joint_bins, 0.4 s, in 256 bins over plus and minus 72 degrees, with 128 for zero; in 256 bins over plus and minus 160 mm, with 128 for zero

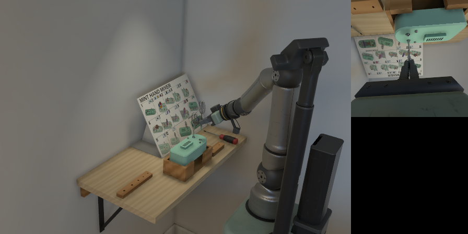R joints 27 -4 -11 141 100 30 -127, 445 -179 212, 82 -1 -58, 0 100 -2, 4. Torso joints 529. Base. Camera -376 1331 1080, 48 -75 -44, -83 -55 4

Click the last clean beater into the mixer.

129 135 127 132 146 134 108 0 128 128 128 128
